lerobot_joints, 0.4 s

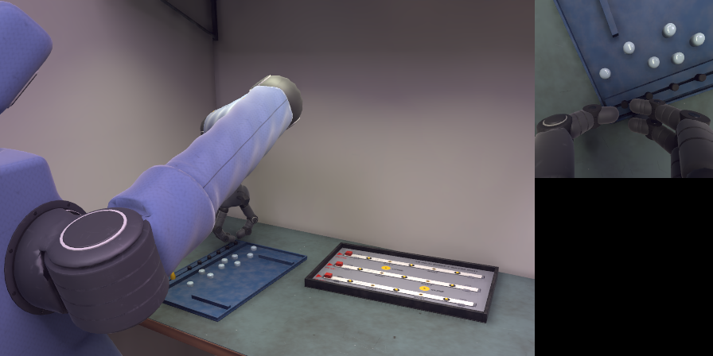R joints 107 2 -120 66 -70 27 6, 919 73 31, 0 -1 -100, -85 53 0, 14, tips 0 -19 159, 15 17 160, -15 17 160. Torso joints 540. Base. Camera -411 -719 635, 86 44 -26, 44 -90 -3
{"j1.pos": 107.5, "j2.pos": 2.0, "j3.pos": -119.9, "j4.pos": 66.2, "j5.pos": -70.2, "j6.pos": 27.3, "j7.pos": 6.4, "grip.pos": 9, "thumb_x.pos": 0.0, "thumb_y.pos": -19.1, "thumb_z.pos": 158.6, "index_x.pos": 15.2, "index_y.pos": 17.4, "index_z.pos": 159.8, "middle_x.pos": -15.2, "middle_y.pos": 17.3, "middle_z.pos": 159.6, "t1.pos": 540.0, "forward.pos": 0.0, "left.pos": 0.0, "turn_left.pos": 0.0}

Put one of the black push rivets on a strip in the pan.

{"j1.pos": 106.8, "j2.pos": 1.9, "j3.pos": -119.9, "j4.pos": 66.1, "j5.pos": -69.9, "j6.pos": 26.7, "j7.pos": 6.6, "grip.pos": 9, "thumb_x.pos": 0.0, "thumb_y.pos": -19.1, "thumb_z.pos": 157.8, "index_x.pos": 15.2, "index_y.pos": 17.7, "index_z.pos": 160.0, "middle_x.pos": -15.2, "middle_y.pos": 17.9, "middle_z.pos": 159.7, "t1.pos": 540.0, "forward.pos": 0.0, "left.pos": 0.0, "turn_left.pos": 0.0}
